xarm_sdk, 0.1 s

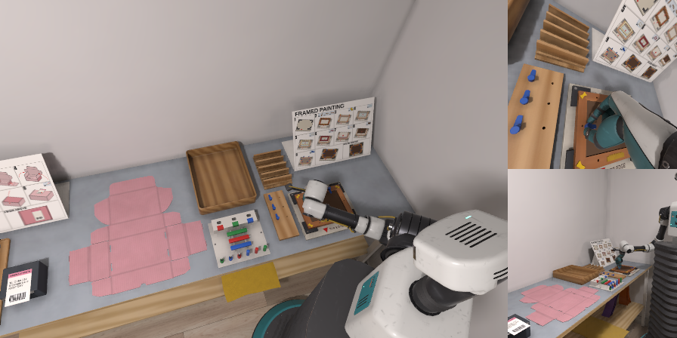R 299 -425 64, -11 22 -97, 23 -94 -24, 2, tips 15 34 124, 16 57 125, 7 44 63, -10 42 56, -22 41 51. Base. Camera 256 311 1292, 22 -53 -82, -89 -46 6
arm.set_servo_cartesian([298.9, -425.3, 63.9, -166.3, 3.1, 14.7])
arm.set_gripper_position(14)
arm.move_thumb(15.2, 34.0, 124.0)
arm.move_index(15.9, 57.0, 125.3)
arm.move_middle(6.8, 44.3, 62.7)
arm.move_ring(-9.7, 42.1, 56.1)
arm.move_little(-21.7, 41.2, 51.3)
base.move(0.0, 0.0, 0.0)

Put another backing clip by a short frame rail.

arm.set_servo_cartesian([299.9, -424.8, 58.5, -166.6, 2.8, 14.1])
arm.set_gripper_position(0)
arm.move_thumb(16.1, 44.3, 120.9)
arm.move_index(17.3, 47.1, 121.9)
arm.move_middle(6.6, 44.2, 63.3)
arm.move_ring(-9.7, 42.3, 55.8)
arm.move_little(-21.4, 41.2, 51.3)
base.move(-0.1, -0.1, 0.0)
